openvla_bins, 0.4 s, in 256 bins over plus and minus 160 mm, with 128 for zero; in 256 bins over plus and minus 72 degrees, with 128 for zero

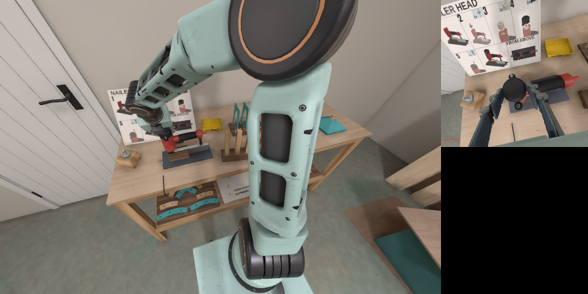R -246 -70 641, -17 18 97, 95 -22 21, 57. Base. Camera 616, 0 -69 -72

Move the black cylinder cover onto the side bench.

127 114 112 128 128 128 84 128 128 128
